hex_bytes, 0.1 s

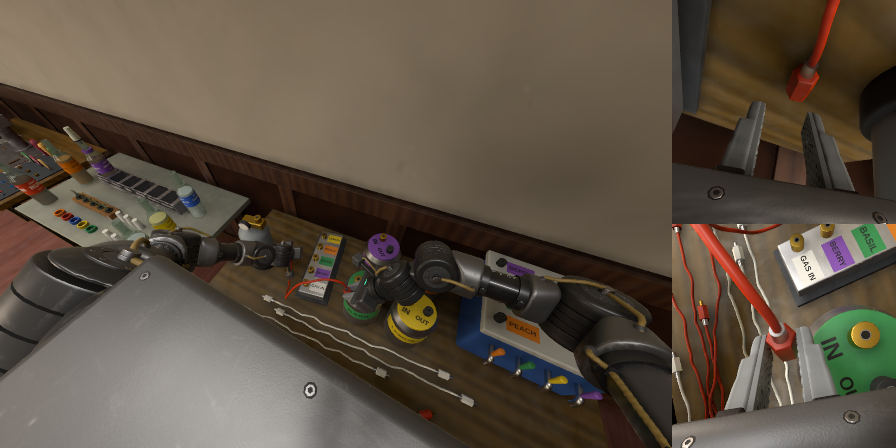R 40 624 260, -49 84 25, 47 1 88, 21. L -187 833 536, 3 80 60, -100 1 3, 31. Base. Camera 1610, 0 77 64, 100 0 0

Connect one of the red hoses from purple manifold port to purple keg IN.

800800800800800800FEF83C81586F7E07FD7C7B81800800800
